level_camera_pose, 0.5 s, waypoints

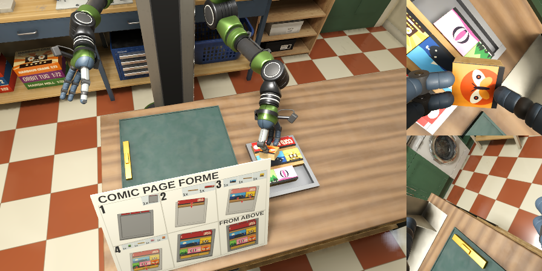R -364 577 519, -20 56 -81, -68 51 52, 126, tips 0 -75 146, 12 74 147, -12 74 147. L 243 691 418, 17 84 -52, -56 -36 -75, 38, tips 0 28 129, 12 -27 131, -12 -27 131. Base. Camera 794, 3 83 56, 100 -4 0
R409644380480556419432551552126t500500500i500500500m500500500 L561673355517584448444464425038t500500500i500500500m500500500 B500500500

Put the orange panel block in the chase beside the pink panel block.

R409644380481556419432551552126 L592682346510598484516482403023t500489495i500509497m500509497 B500501500
